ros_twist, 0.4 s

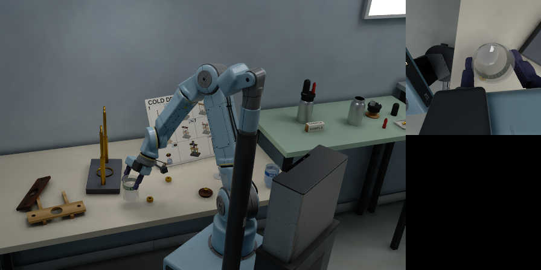R 457 76 114, 5 48 -87, 100 -9 0, 56. Base. Camera -628 1089 1159, 54 -69 -49, -76 -64 6

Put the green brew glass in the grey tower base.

twist: {linear: {x: 0.195, y: -0.114, z: 0.029}, angular: {x: -0.01, y: 0.00, z: -0.52}}
gripper: {position: 0.047}
cmd_vel: {linear: {x: 0.000, y: 0.000}, angular: {z: 0.000}}
